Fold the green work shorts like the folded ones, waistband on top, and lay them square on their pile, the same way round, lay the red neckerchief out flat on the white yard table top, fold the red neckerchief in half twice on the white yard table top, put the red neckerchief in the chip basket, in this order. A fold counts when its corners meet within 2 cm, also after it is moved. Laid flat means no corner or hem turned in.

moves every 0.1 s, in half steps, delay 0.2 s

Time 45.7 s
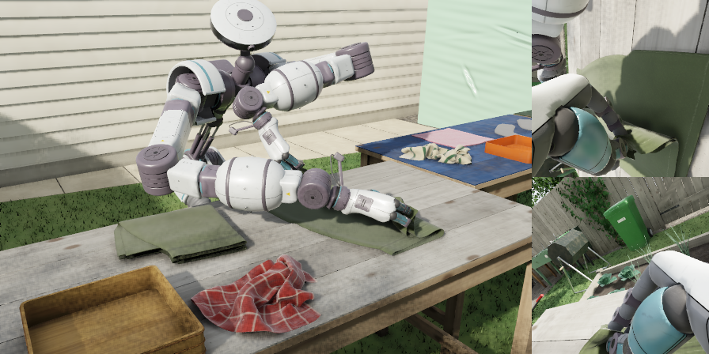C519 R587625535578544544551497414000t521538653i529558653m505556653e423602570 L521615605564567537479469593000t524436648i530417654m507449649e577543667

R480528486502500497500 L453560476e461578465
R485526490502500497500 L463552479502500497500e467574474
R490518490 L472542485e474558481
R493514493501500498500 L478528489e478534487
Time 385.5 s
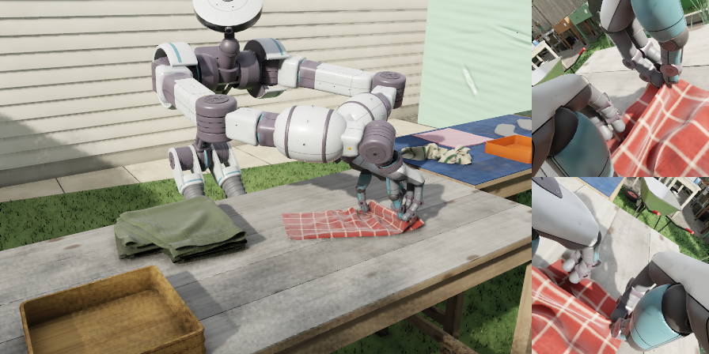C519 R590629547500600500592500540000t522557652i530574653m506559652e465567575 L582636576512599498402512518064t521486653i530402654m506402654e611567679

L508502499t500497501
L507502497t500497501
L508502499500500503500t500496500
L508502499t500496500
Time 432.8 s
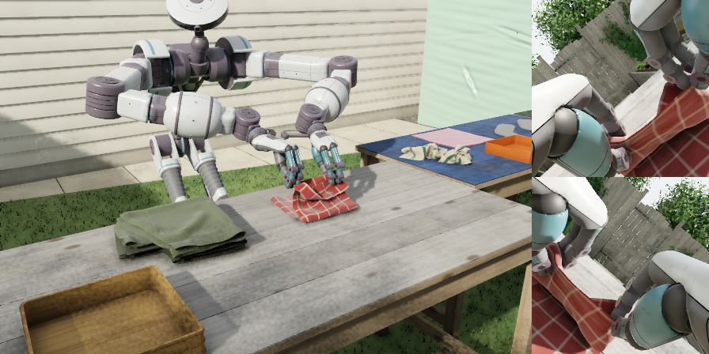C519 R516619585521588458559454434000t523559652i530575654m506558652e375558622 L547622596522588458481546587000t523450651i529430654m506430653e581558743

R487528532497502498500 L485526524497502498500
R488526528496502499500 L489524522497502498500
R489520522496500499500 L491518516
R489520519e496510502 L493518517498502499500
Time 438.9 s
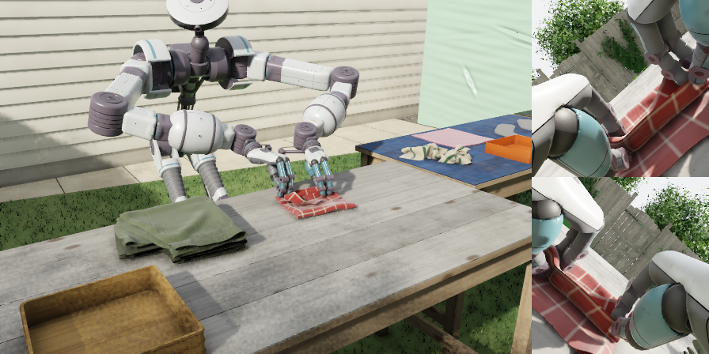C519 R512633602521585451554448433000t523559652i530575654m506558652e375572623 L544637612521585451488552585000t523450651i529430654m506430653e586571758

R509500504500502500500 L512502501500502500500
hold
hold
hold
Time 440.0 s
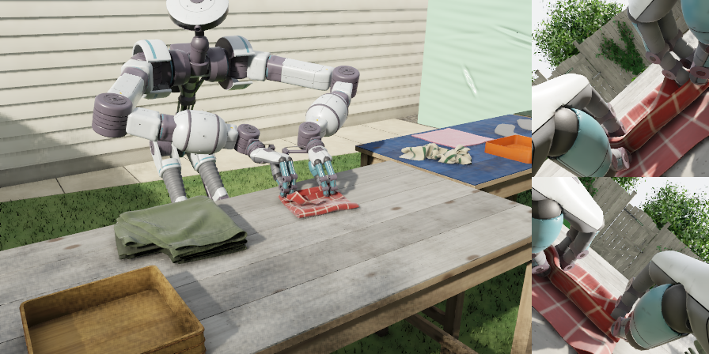C519 R514633604521585451553448433000t523559652i530575654m506558652e378573623 L546637612520585451489552585000t523450651i529430654m506430653e586571759

R490500507501496498500 L487500515500496500500
R489502509501496498500 L484502516502494501500
R489500509500494500500e483494500 L484502518503494500500
R487500511500494500500e483492500 L481502521501494498500
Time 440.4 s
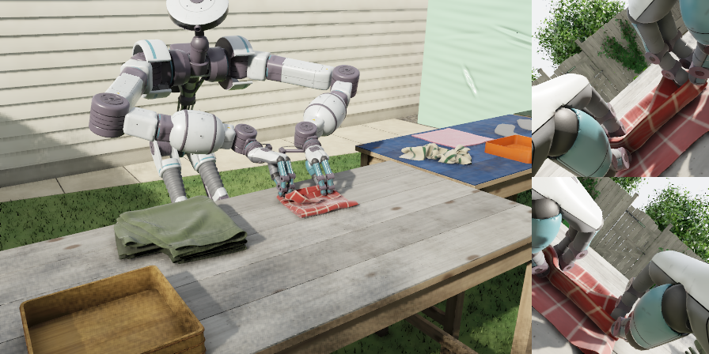C519 R512633605522585452554448434000t523559652i530575654m506558652e376573623 L544637615521585451487552585000t523450651i529430654m506430653e586570760

R487500511500494500500e478492499 L481500523500494500500
R486502512500494500500e480496501 L481502523500494500500
R485500511500492500500 L481502523500494500500
R484500513500492500500 L479502522500492500500
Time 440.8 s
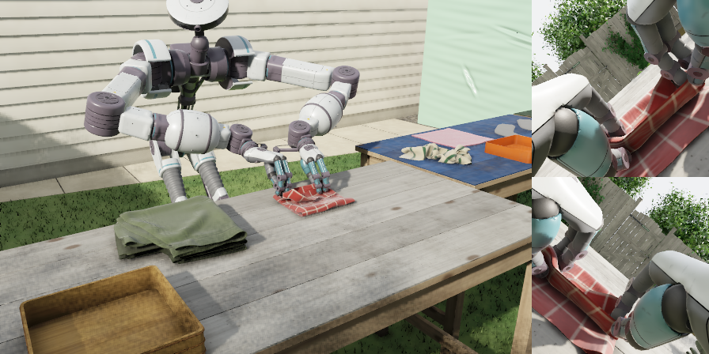C519 R510633607524585453557448436000t523559652i530575654m506558652e372572623 L541637619523585453483551584000t523450651i529430654m506430653e586571760

R485502511500494500500 L478502524500492500500
R486502512500494500500 L479502522501492498500
R486502512500494500500 L481502521501494498500
R487500511500494500500 L481502521500494500500e498504496
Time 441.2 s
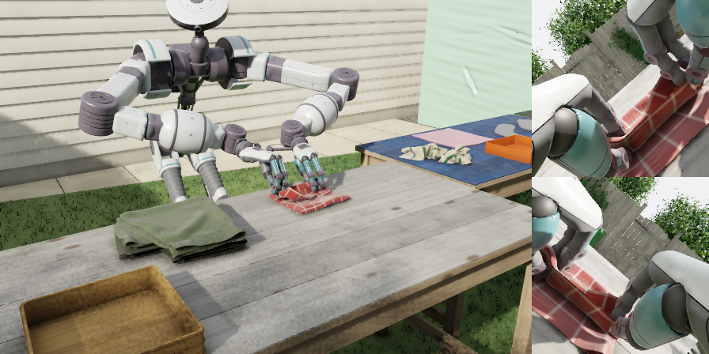C519 R507633610526585454560448439000t523559652i530575654m506558652e368571624 L537637624526585454479552583000t523449651i529430654m506430653e586573761

R487500511501494498500 L481502521500494500500e498504496
R489500509501494498500 L484502518500494500500e498504496
R490500507500494500500 L487502515e498504496
R491500506 L488502514502496501500
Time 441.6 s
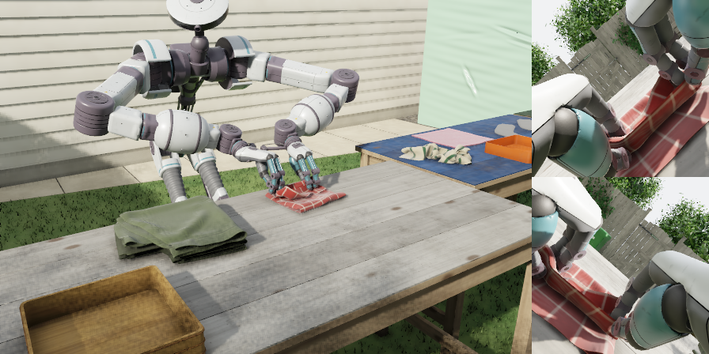C519 R504633612529585455562448442000t523559652i530575654m506558652e364571624 L534637628528585455476552582000t523449651i529430654m506430653e586574761

R494500505500498500500 L490502510502496501500
R495502504 L493502507
hold
R500500500
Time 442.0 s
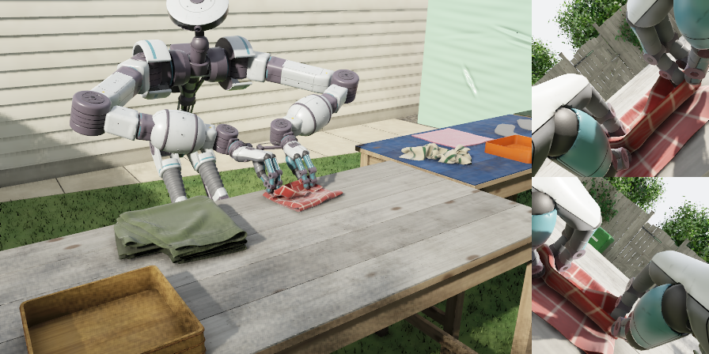C519 R503633613530584455564448443000t523559652i530575654m506558652e361571625 L531637631529585456473551582000t523449651i529430654m506430653e586575760

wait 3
R501494498502498501500 L501496498501500498500
R502488497500498503500e502480497 L502490497
R505482493 L503482495
R506482495 L506478495
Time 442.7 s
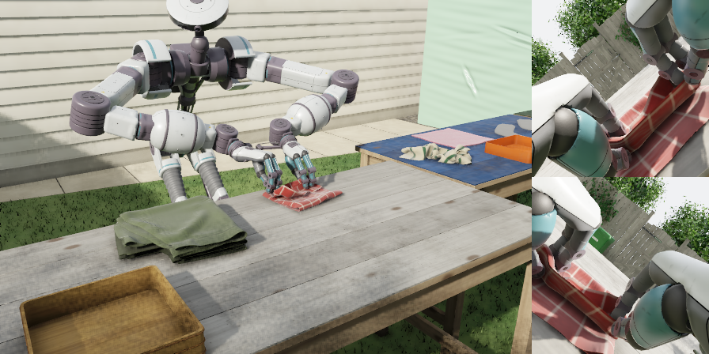C519 R502633614530585456564448443000t523559652i530575654m506558651e360571625 L531637631529585456473551582000t523450651i529430654m506430653e586575760

R507480493 L507476493
R509476491502500501500 L507474493
R511474488 L507472490502498501500
R513472485 L509470487e503476495
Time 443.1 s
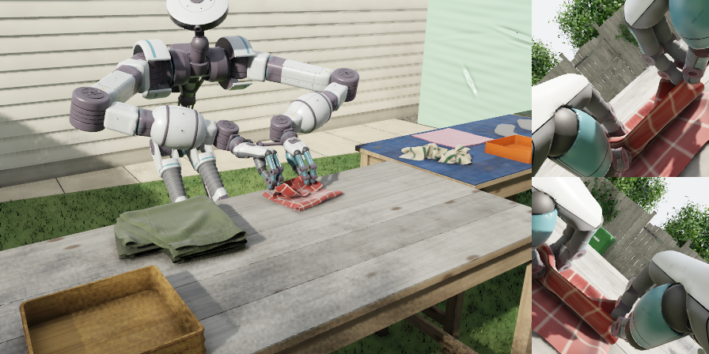C519 R504629612529585456565449444000t523559652i530575654m506558651e361567624 L532633630529585456474551582000t523450651i529430654m506430653e586573760

R516470482502500501500 L512468484502500501500e503472495
R518468478503500502500 L516468482503500502500
R520466475503498502500e513466495 L518464478
R524464470503498502500e516462494 L520462475503500502500
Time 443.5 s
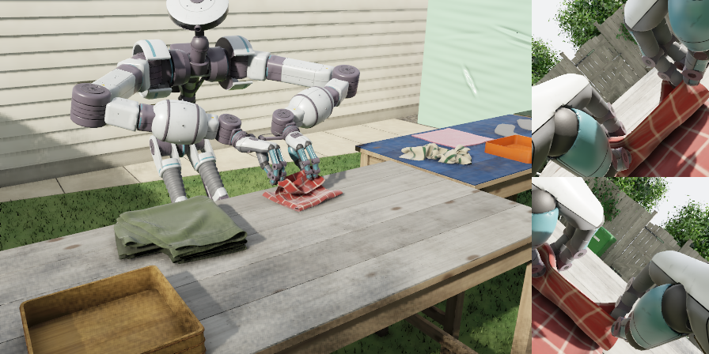C519 R506624609528586457565450443000t523559652i530575654m506558651e363564624 L534628628529586457473550582000t523450651i529430654m506430653e586569759

R528462464505498503500 L525462471505498503500
R532466462506498502500 L529464466505498503500
R535472458505498503500 L531472463505498503500e499470487
R534482455505498503500 L532478462505498503500
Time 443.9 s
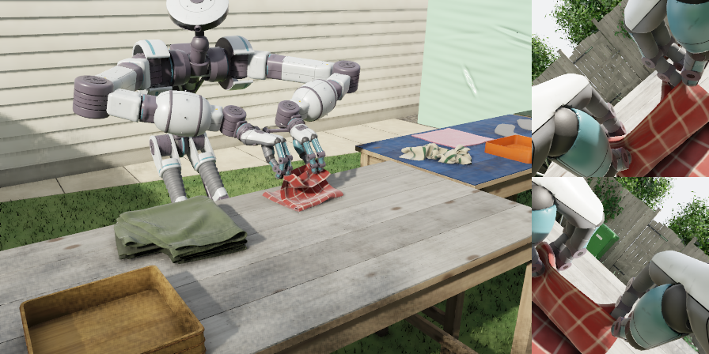C519 R511617604527587460567453442000t523559652i530575654m506558651e366557622 L538620623528587460471547583000t523450651i529430654m506430653e587564758

R539486452507500505500e540476496 L533484460507498505500
R540492450507500505500e544478497 L535490458505498506500
R543492447507498505500e548478498 L538492453505500506500
R544496445507498505500e550482499 L542492451507498505500
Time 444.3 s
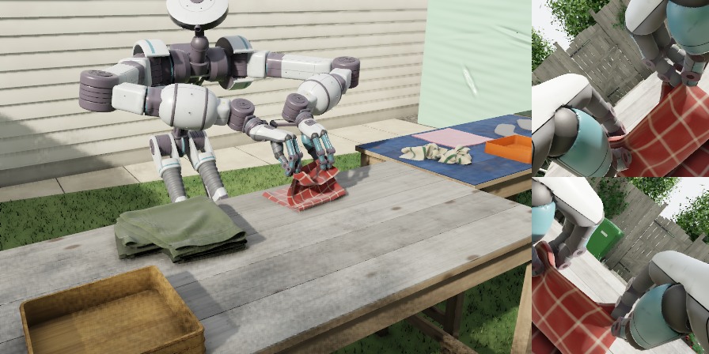C519 R518613595525590464569457441000t523559652i530575654m506558651e372553622 L544616615526590464469543585000t523450651i529430654m506430653e586559754

R545496444507498505500e552482500 L539494452507498505500
R545498446507498505500e553486501 L536496452507498505500
R543500447507500505500e555490502 L538502456507498505500
R540506450505500503500e552496503 L537504455507500505500
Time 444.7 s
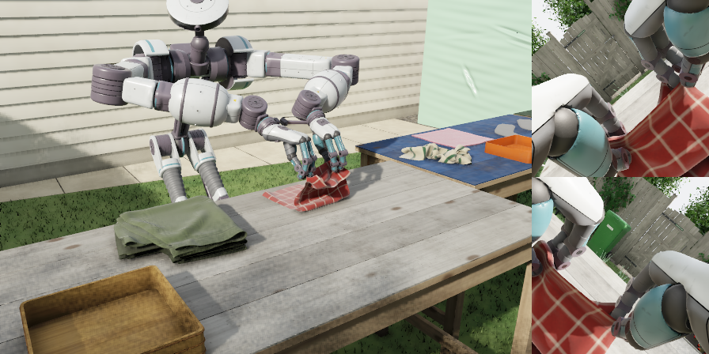C519 R527612585522592469571463440000t523559652i530575654m506558651e382548621 L552614606523592469467538586000t523450651i529430654m506430653e584556749

R539514452505498503500e551500504 L537514458505500503500
R538526453505498503500e553508505 L533522460505498503500
R537532455505500503500e556508508 L531532463504498505500
R532538459505500503500 L530534465504498505500
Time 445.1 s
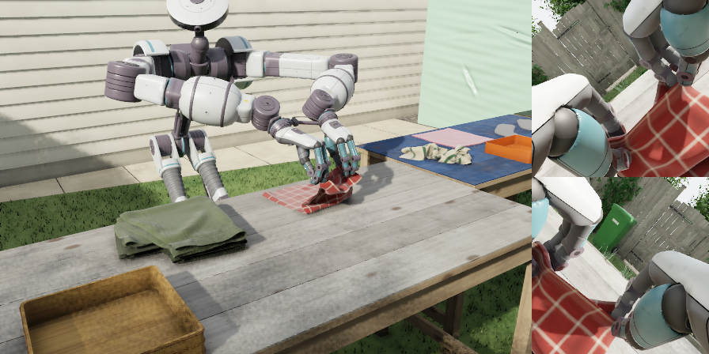C519 R535613575519594473573468439000t523559652i530575654m506558651e393547622 L559616597520594473465532588000t523450651i529430654m506430653e581555743

R530534465503498502500 L528534468505498503500
R525534469505498503500 L522532472505498503500
R522534472505498503500 L519532477505498503500
R521534473505498503500 L518532481505498503500
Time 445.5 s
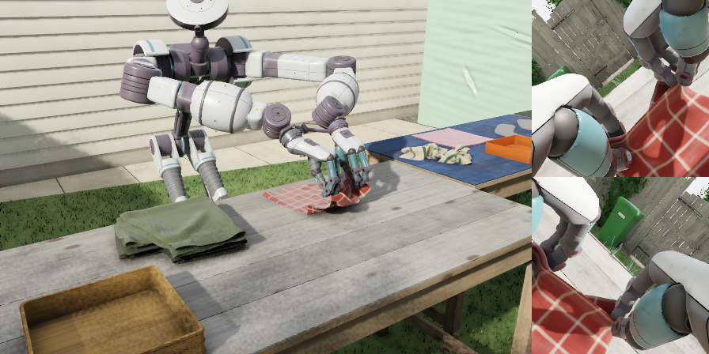C519 R542620567517596477574473439000t523559652i530575654m506558651e404549624 L565622590517596477463528588000t523450651i529430654m506430653e578557737

R519532479505498503500 L514530483507498505500e486506478
R516530482507500505500 L513528485507498505500e486502478
R510528485507500505500 L509524487507498505500
R507524490505500506500 L506522492507500505500
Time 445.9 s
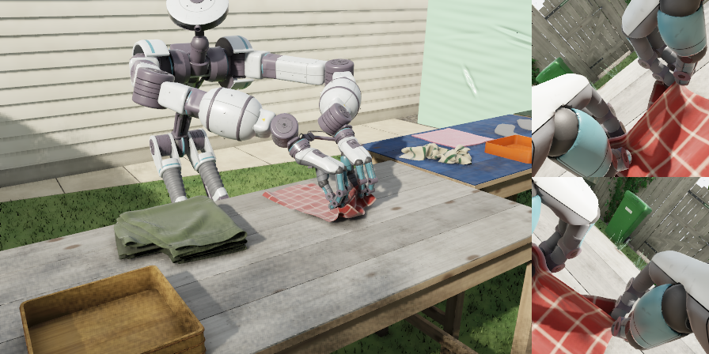C519 R546627562514597481576477439000t523559652i530575654m506558651e413553626 L568629586515597482461523589000t523450651i529430654m506430653e575560732

R503520492507500507500 L505518496507500507500
R503516495510500507500e530508509 L503516495509500509500
R502514497508500506500e526504509 L502512497510500507500
R502512497507500505500 L501510498508500506500
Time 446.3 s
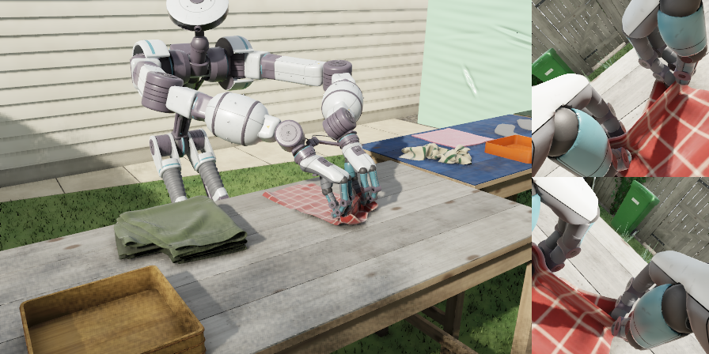C519 R547632560510599487577484438000t523559652i530576654m506558651e419556628 L570634584511599487459517590000t523450651i529430654m506430653e573561728

R501508498504500505500m500496498
R500502500 L500502500
R500498500 L500500500
hold
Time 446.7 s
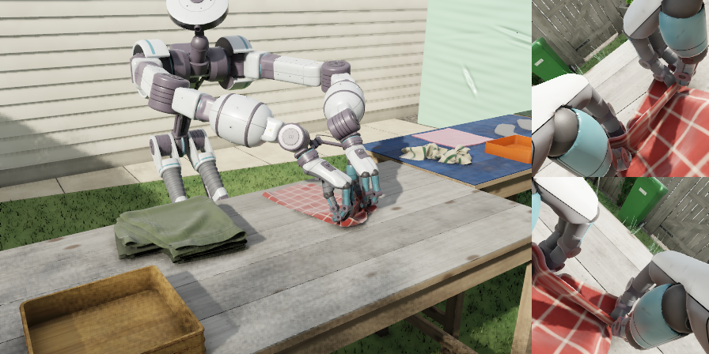C519 R548635559506599492577490437000t523559652i530576654m506558651e424558629 L570636584507599492459510590000t523450651i529430654m506430653e571561726

hold
hold
R502500497t502524488
R505498493t501511494i499489496m500505500 L501502498502500501500
R509498491t499486501i500502499m499517503 L501502498503500502500
